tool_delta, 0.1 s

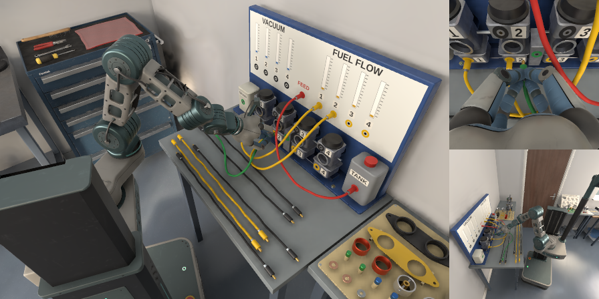R 101 697 785, 64 64 42, 1 54 -84, 5, tips 0 -8 159, 11 0 160, 0 16 157, -16 0 157. Base. Camera 800, -5 70 72, 100 7 0

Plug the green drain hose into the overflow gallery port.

R513522513500500500495t500509496i487500493m500492496r507500497 B500500500
